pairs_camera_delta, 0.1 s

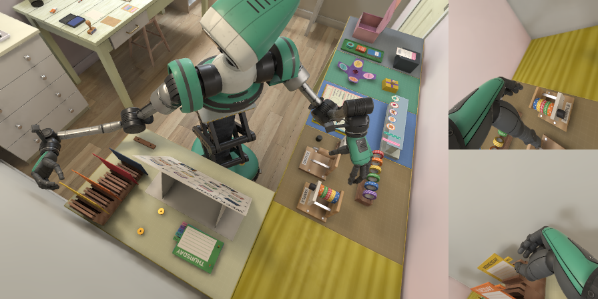R -606 112 809, 83 51 -23, -55 68 -49, 15, tips 15 31 124, 21 62 125, 4 61 126, -12 62 122, -28 64 109. L 409 60 778, -5 49 87, -39 -81 44, 96, tips 15 12 123, 21 -106 124, 4 -106 125, -13 -107 122, -28 -104 102. Base. Camera 1739, 5 -49 -87

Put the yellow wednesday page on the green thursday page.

R: position x=+7 y=+10 z=+5 rotation rx=-1.2 ry=+0.1 rz=+1.0 grip=-1 thumb thumb_x=+0 thumb_y=+0 thumb_z=+0 ring ring_x=+0 ring_y=+1 ring_z=+0 little little_x=+0 little_y=+0 little_z=+0 | L: position x=+0 y=+0 z=+0 | base forward=+0 left=+0 turn_left=+0.0
